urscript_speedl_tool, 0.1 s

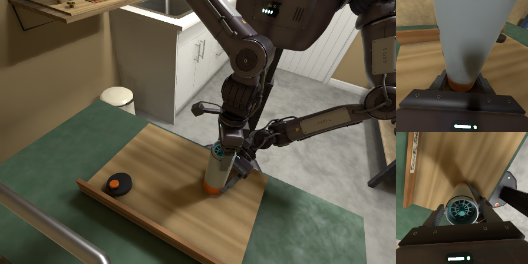R 118 460 387, 0 100 0, 1 0 100, 86. L 124 609 391, -69 47 -55, -62 0 79, 67. Base. Camera 644, 7 70 71, 99 -10 0

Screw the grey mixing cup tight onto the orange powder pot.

speedl(in_tool([0.000, 0.000, 0.000, 0.01, 0.00, -0.56]), a=5) # right
rq_move(55) # right
speedl(in_tool([0.000, 0.000, 0.000, 0.00, 0.00, 0.00]), a=5) # left
rq_move(123) # left
set_base([0.000, 0.000, 0.00])
